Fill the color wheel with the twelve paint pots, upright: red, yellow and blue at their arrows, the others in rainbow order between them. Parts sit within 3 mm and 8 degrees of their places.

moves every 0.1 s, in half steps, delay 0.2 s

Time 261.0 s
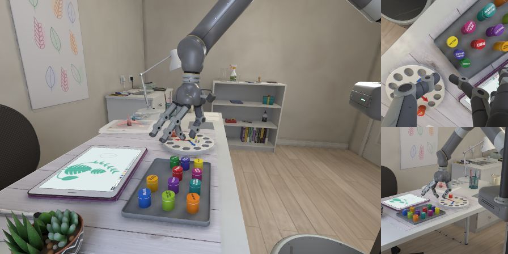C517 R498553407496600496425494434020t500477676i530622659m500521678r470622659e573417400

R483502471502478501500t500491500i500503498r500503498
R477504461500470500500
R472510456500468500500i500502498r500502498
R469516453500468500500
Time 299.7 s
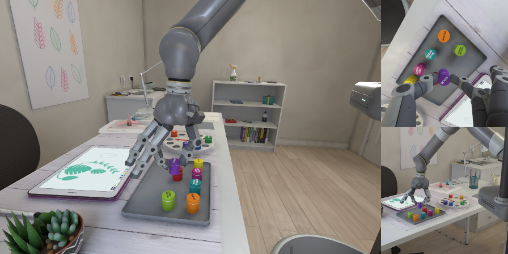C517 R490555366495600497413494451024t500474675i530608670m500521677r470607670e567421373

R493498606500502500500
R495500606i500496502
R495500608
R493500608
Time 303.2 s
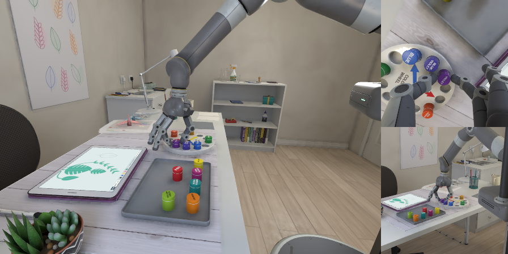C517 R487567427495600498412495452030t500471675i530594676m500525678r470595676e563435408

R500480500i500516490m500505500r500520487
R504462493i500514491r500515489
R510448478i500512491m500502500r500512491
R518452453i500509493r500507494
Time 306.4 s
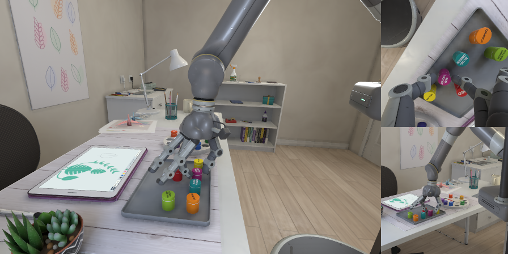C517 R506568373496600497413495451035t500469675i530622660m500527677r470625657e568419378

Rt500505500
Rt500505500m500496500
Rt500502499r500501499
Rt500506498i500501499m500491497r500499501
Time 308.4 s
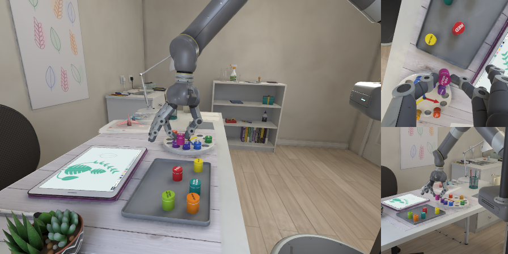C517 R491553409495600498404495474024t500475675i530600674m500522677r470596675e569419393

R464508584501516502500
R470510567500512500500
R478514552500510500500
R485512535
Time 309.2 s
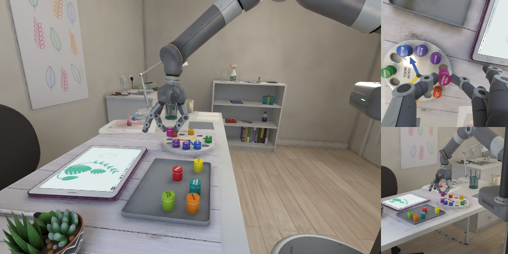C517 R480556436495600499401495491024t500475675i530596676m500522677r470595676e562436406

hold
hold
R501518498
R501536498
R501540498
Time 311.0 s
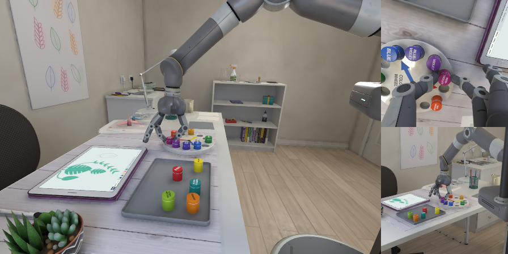C517 R480567435495600499401494491026t500474676i530596676m500524678r470595676e560442407

Ri500505498m500502500r500505497
Rt500499500i500515492r500517491
R500492500t500495500i500520488m500505500r500517491
R500480500i500518488m500505500r500516490
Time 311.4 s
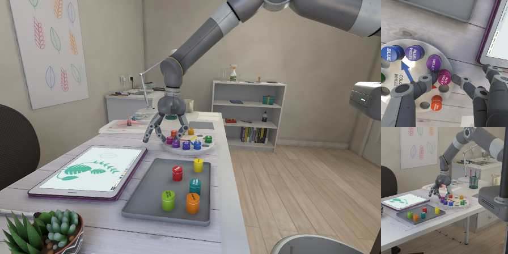C517 R480567435494600500401494491031t500471676i530597675m500526678r470596676e560442407

R502466494i500515489r500512491
R505452483500502500500i500510492r500510492e510464478
R509452459500504500500r500509492
R514464429501508498500r500506495
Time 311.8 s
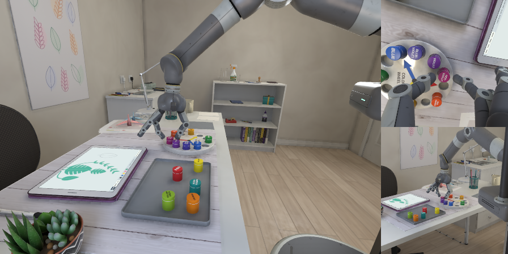C517 R480563435494600500401494491040t500467676i530618662m500531678r470615665e561439406

R519480412501510498500i500502499
R520492406500508500500
R520498406500508500500
R520500406501508498500
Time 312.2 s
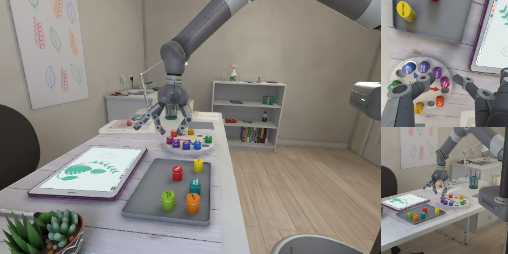C517 R482555421494600500400494497042t500467676i530624657m500531678r470625657e563429396

R521500404499508498500
R521502404498510499500i500502498
R519504410500508500500
R518510414501508498500
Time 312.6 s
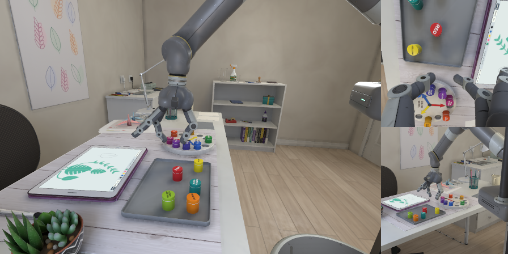C517 R487554400495600500400495503042t500467676i530623659m500531678r470625657e565423385

R515514427500508500500
R513516443i500503497
R508514461498502499500
R504512476
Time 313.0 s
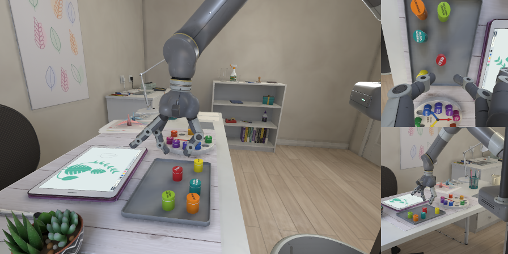C517 R490557381494600501401494510042t500467676i530623659m500531678r470625657e567421373

R501510488500502500500
R501506496
R502504501
hold
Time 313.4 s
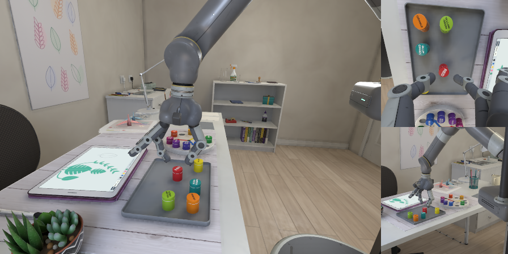C517 R492559375495600501401495512042t500467676i530622659m500531678r470625657e567422370

R500500500
hold
hold
R500512500
R500526500
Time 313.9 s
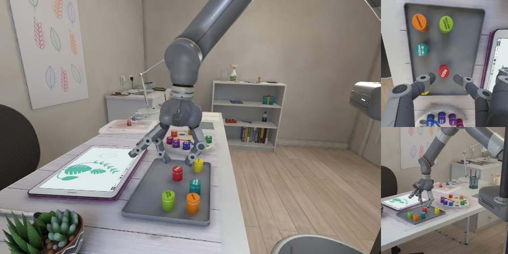C517 R492560375495600501401494512042t500467676i530622659m500531678r470625657e566422370

R500532500
R500528500t500502500i500502498m500498500
R500522500t500503499m500495499
R500514500t500502500m500498500
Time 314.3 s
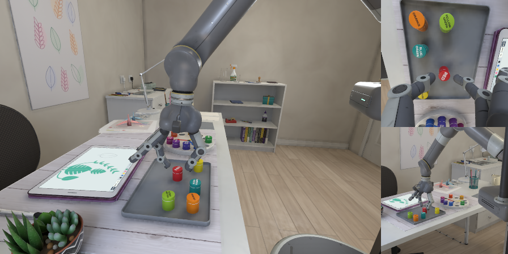C517 R492564374495600501401495512042t500467676i530622659m500531678r470625657e564425370

Rt500504499i500502498m500494498r500499501
Rt500499500i500503497m500501500r500500499
Rt500503499i500502498m500495499r500499501
Rt500502501i500504496m500500502r500500499
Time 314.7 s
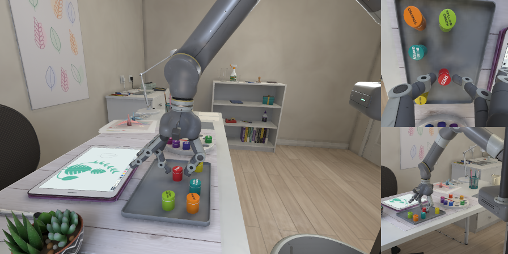C517 R492568374495600501401495512036t500469675i530621660m500528677r470625657e563427370

Rt500503501i500504496m500498501
Rt500503501m500497501
Rt500504500m500495500
Rt500501500m500498500
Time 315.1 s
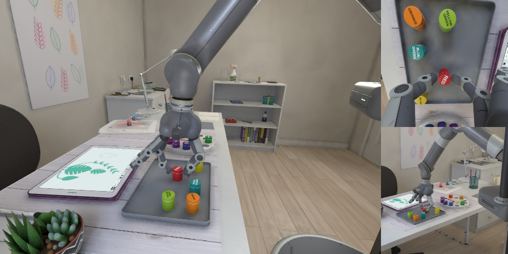C517 R492568374495600501401495512032t500471676i530620661m500526678r470621660e563427370

Rt500506498i500502498m500491497r500503497
Rt500511497i500499501m500484494r500499501
R500498500t500514495i500495504m500480492r500496503
R500486500i500493505r500494505
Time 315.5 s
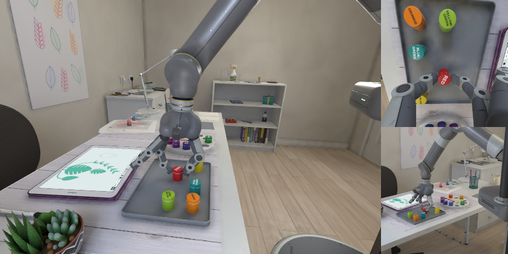C517 R492568374495600501401494512026t500473676i530619662m500523678r470619662e563427370

R499472502500498500500i500493505m500481493r500494505
R500454508500496500500t500513496i500493505r500496503
R497440518500494500500i500492505r500496502
R490446547500490500500
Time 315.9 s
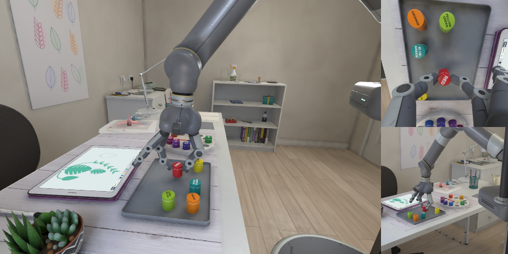C517 R492564375494600501401494511024t500475675i530612667m500522677r470611668e564425370

R484462577501486498500
R482480594499486498500i500495502r500494503
R481492598498484499500i500495502r500492505
R481498598500484500500i500495503r500492505
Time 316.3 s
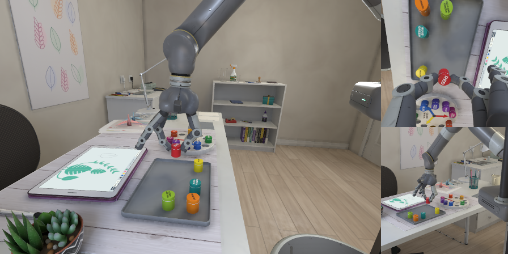C517 R489553387495600500400495502024t500475675i530604672m500522677r470608670e568420377

R481498598500486500500i500494503r500494503
R481500596500486500500r500498501
R480500600499486502500i500497501r500499500
R481500598499484502500i500498501r500498500
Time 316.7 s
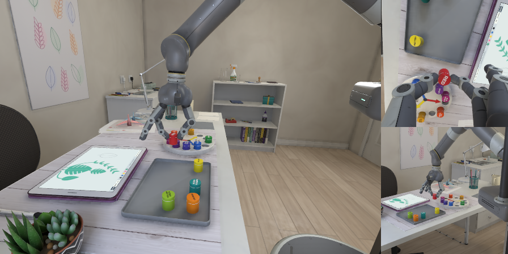C517 R485553409495600499401495490024t500475675i530598675m500522677r470599675e566424390

R481500596502484501500
R482504593502486501500r500497501
R483510582500488500500
R486512569499490502500
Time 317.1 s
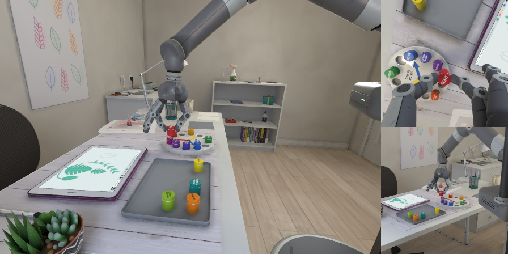C517 R481553431495600499403495478024t500475675i530595676m500522677r470596675e564431403

R489512551499492502500
R493510533
R497510520502498501500
R498506508
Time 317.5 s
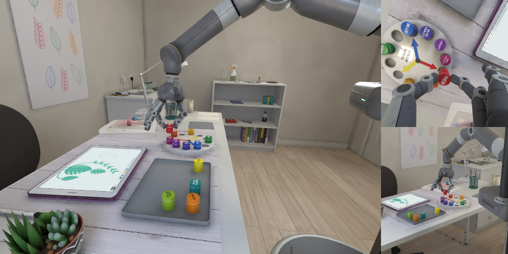C517 R478555445495600498404495471024t500475675i530595677m500522677r470595676e563440413

R499504502
hold
hold
hold
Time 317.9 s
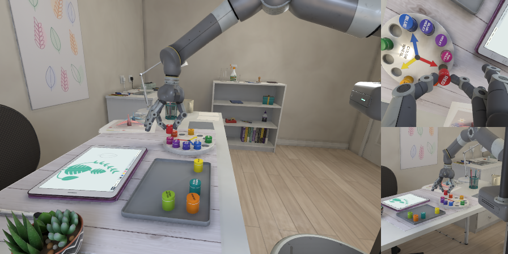C517 R478557447495600498405495470024t500475675i530595677m500522677r470595676e562442414

R501518498
R501536498
R501538498
R502530501
R502522501
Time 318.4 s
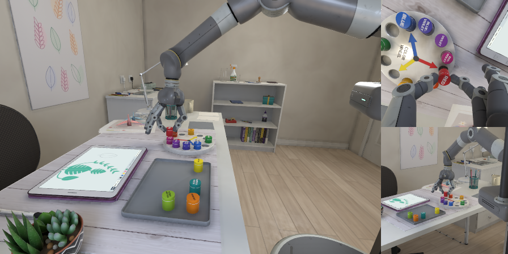C517 R478561446495600498405495470024t500475675i530595677m500522677r470595676e561444414

R500516500
R500510500
hold
hold
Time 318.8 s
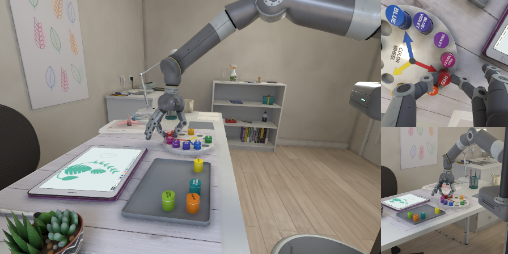C517 R478566446495600498405495471024t500475675i530595677m500522677r470595676e560447415

hold
Rt500506498m500490497
Rt500499500m500499500
Rt500498500m500501500
Rt500497500m500503500
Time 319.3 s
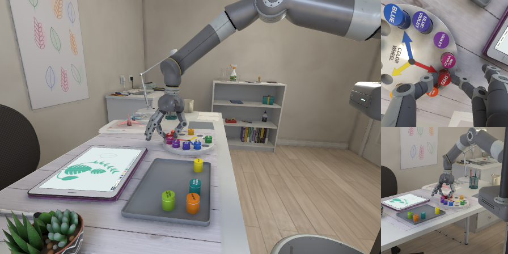C517 R478567446495600498405495471024t500475675i530595677m500522677r470595676e560448415

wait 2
Ri500507496m500502500r500507497
Rt500499500i500517491m500502500r500518490
R500492500t500495500i500517490m500505500r500520488e498496493
R500480500i500516490m500505500r500518488
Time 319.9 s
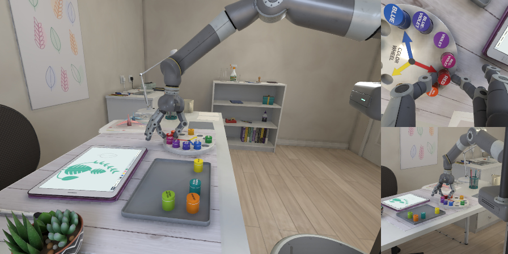C517 R478567446495600499405495471031t500471676i530596676m500526678r470596676e560448415

R504464493500498500500i500513491r500513490
R511450482500494500500i500512491r500510493
R521450460500490500500i500508493r500506495
R535466430501486498500
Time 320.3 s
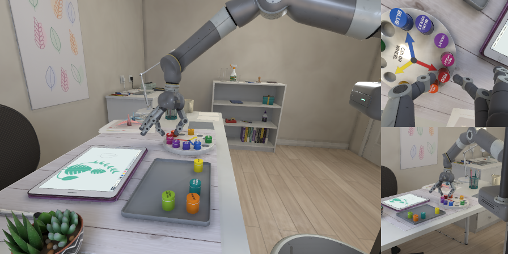C517 R478563446495600499405495470040t500467676i530616664m500531678r470618662e561444413

R543482414499482498500r500502499
R546492409498480499500
R548498411500482500500
R548498409501482498500
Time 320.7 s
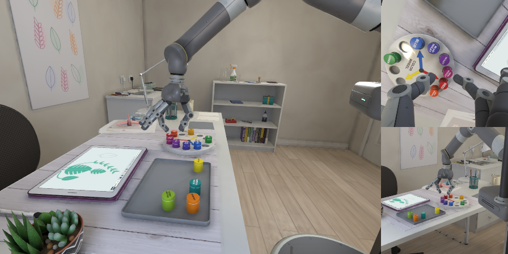C517 R485555432495600498409494460042t500466676i530624658m500531678r470624657e566430407

R548500409501482498500
R548502409499482498500
R545504413499482498500
R542508418500484500500
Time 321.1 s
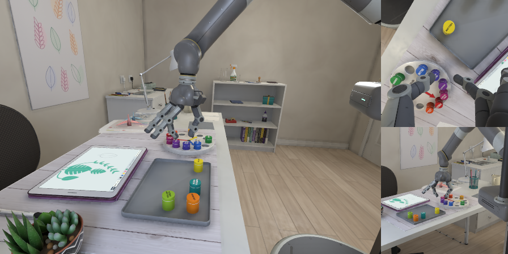C517 R496554412495600498415494447042t500466676i530624657m500531678r470625657e571419399

R537514429500486500500
R529516445499490498500
R520516464499492498500
R512514478
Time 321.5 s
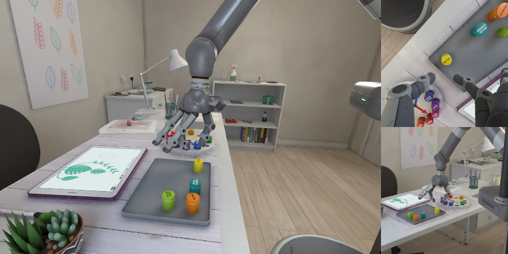C517 R505556394495600497423495437042t500466676i530624657m500531678r470625657e574413392

R507510487500498500500
R501506496
hold
hold
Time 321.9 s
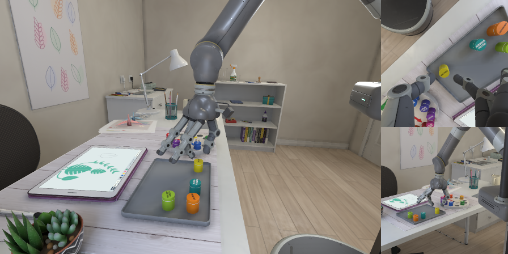C517 R508559388496600497425495434042t500466676i530624657m500531678r470625657e573414390

hold
R500512500
R499526502
R499532502
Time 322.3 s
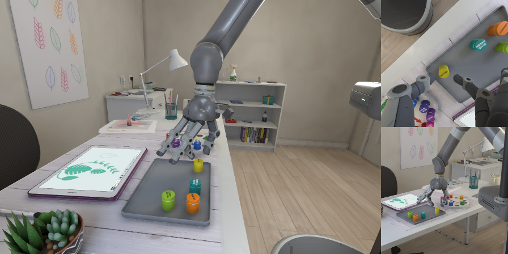C517 R508560388496600497425495434042t500466676i530624657m500531678r470625657e573414390

R500530500t500502500m500498500
R502522501t500503500i500499501m500495499r500499501
R502514501t500502500i500501500m500498500r500500499
Rt500504499i500499501m500494498r500498501
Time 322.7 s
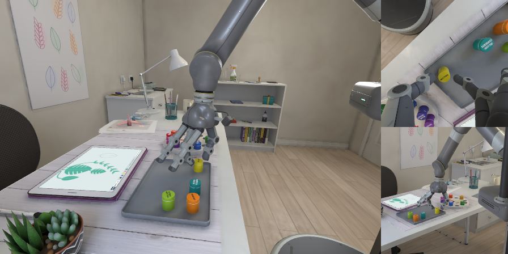C517 R508566388496600497425495434041t500466676i530624657m500531678r470625657e570418390

Rt500499500i500500499m500501500r500501499
R500500500t500503501m500498501
Rt500503501i500502498m500498502
Rm500497501
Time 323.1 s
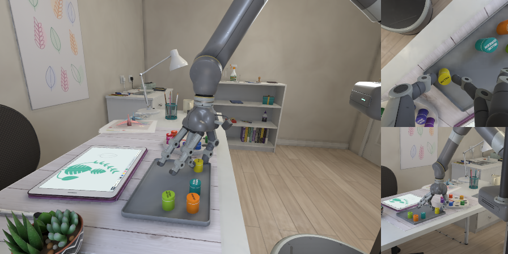C517 R508568388496600497425495434034t500469675i530623659m500527677r470623658e569419390

Rt500505500m500495500
Rt500503499m500496499r500499501
Rt500507498i500501499m500490497r500496504
Rt500511496i500497502m500483494r500493506
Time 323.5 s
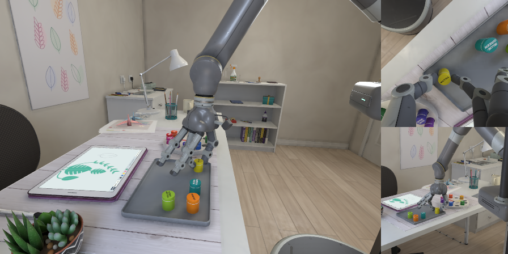C517 R508568388496600497425495434028t500473676i530621660m500524678r470625657e569419390

Rt500513495i500494505m500479492r500493506
R500498500i500493505r500492506
R500486500t500513496i500495504r500492506
R499472502i500496503r500492506
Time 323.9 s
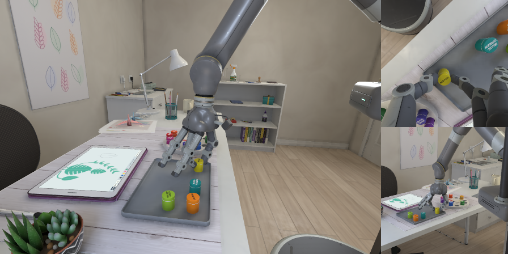C517 R508568388496600497425495434024t500475675i530615666m500522678r470619662e569419390

R500452508i500499501r500492505
R503440519i500499500r500492505
R504446549r500492505e530470518
R505462578i500499500r500492505e523482533
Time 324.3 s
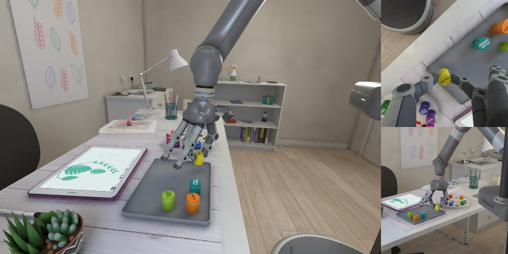C517 R508560389496600497425495434024t500475675i530609670m500522678r470609669e572415390

R504480596i500495503e515496547
R503492600i500493504e511504552
R505498600e507510551
R505500600e507510551
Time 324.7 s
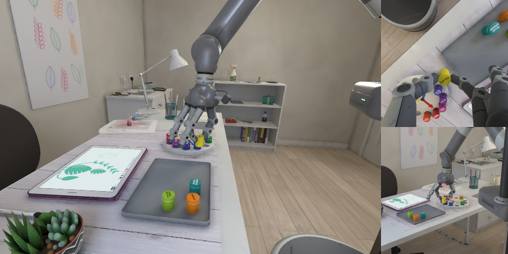C517 R509553407496600497425495434024t500475675i530605671m500522678r470600674e577411397

R505500600500498500500i500497501e506512549
R505500599
R505500599i500497501
R505500599i500496502
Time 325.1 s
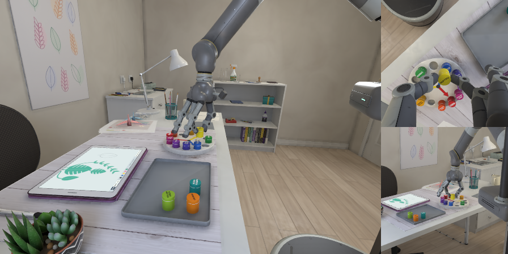C517 R510553429496600496426495433024t500475675i530599674m500522678r470600675e579413409

R506506595
R505508586
R503512569
R503512550
